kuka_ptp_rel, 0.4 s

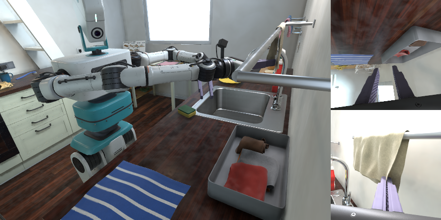R joints 100 -13 -106 34 40 4 70, 744 235 1267, 67 74 0, 74 -67 0, 2. L joints 74 82 -73 109 -47 44 -53, 502 233 1095, 44 -76 -47, 86 50 0, 35. Torso joints 397. Base. Camera 823 -566 1444, -52 73 -44, 83 55 -6

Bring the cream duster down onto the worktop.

R: PTP_REL {A1 1.26, A2 6.02, A3 4.25, A4 10.22, A5 -0.86, A6 -3.88, A7 -2.28}
R: GRIP(0.0)
